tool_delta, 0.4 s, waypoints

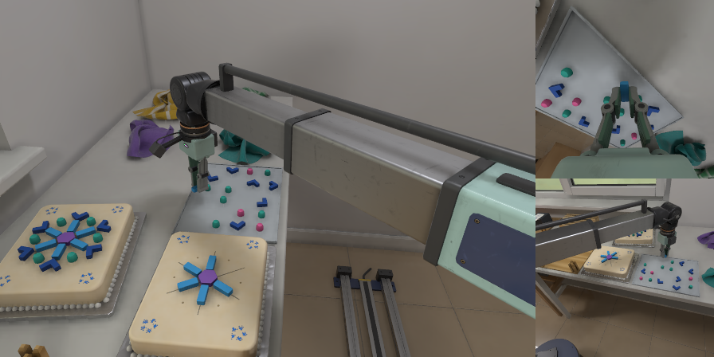R -147 481 721, 0 100 0, -67 0 74, 12. Base. Camera 538, 2 54 84, 100 -3 0

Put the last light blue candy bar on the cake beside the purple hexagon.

R560357454500500518497 B500500500
